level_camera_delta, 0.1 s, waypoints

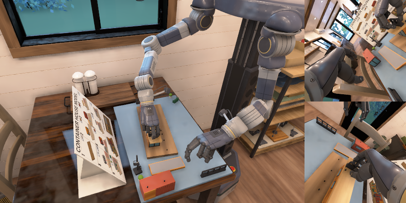R 14 673 643, 4 100 -4, 21 -5 -98, 20, tips 16 29 124, 24 64 125, 6 64 125, -10 42 57, -22 41 51. L 175 610 459, -31 90 -31, 92 37 14, 68, tips 16 -5 125, 24 -88 126, 6 -88 126, -10 -40 66, -22 -39 59. Base. Camera 787, 1 61 80, 100 -1 0

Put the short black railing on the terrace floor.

R500499500501500500508t499495500i500502500m500502500r500498505l501499505 L500500501500500498499t500498500i500501500m500502500r500500499l500500500 B500500500
